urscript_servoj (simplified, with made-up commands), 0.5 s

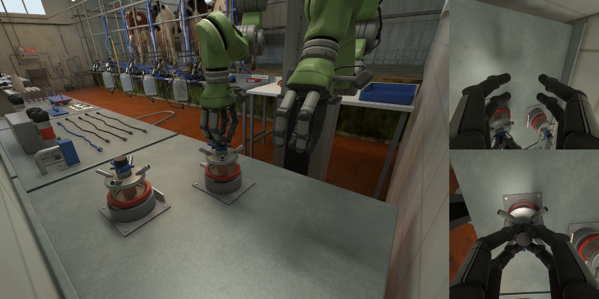R joints -24 4 76 18 42 -122 69, 531 2 157, 0 0 -100, 100 -6 0, 2, tips 18 -12 146, 18 7 145, -18 10 146, -18 -8 147. L joints 4 -3 42 89 48 -131 -135, 570 231 215, 41 2 -91, 91 2 41, 46, tips 19 31 147, 18 -30 147, -18 -31 146, -18 31 146. Torso joints 827. Base. Camera 928 365 383, -67 -60 -44, -65 76 -4
right: servoj([-0.4170, 0.0742, 1.3246, 0.3157, 0.7324, -2.1251, 1.2091])
right: rq_move(250)
right: set_thumb([0.018, -0.012, 0.146])
right: set_index([0.018, 0.007, 0.145])
right: set_middle([-0.018, 0.010, 0.146])
right: set_ring([-0.018, -0.008, 0.147])
left: servoj([0.0680, -0.0606, 0.7403, 1.5541, 0.8345, -2.2828, -2.3503])
left: rq_move(163)
left: set_thumb([0.019, 0.031, 0.147])
left: set_index([0.018, -0.030, 0.147])
left: set_middle([-0.018, -0.031, 0.146])
left: set_ring([-0.018, 0.031, 0.146])
set_torso([0.827])
set_base([0.000, 0.000, 0.0000])

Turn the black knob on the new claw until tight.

right: servoj([-0.4194, 0.0788, 1.3706, 0.2518, 0.7193, -2.1104, 2.2637])
right: rq_move(255)
right: set_thumb([0.018, -0.011, 0.146])
right: set_index([0.018, 0.001, 0.142])
right: set_middle([-0.018, 0.003, 0.144])
right: set_ring([-0.018, 0.000, 0.143])
left: servoj([0.0679, -0.0712, 0.7723, 1.5385, 0.8404, -2.2921, -2.3442])
left: rq_move(162)
left: set_index([0.018, -0.031, 0.147])
left: set_middle([-0.018, -0.031, 0.147])
left: set_ring([-0.018, 0.032, 0.146])
set_torso([0.823])
set_base([0.000, 0.000, -0.0003])
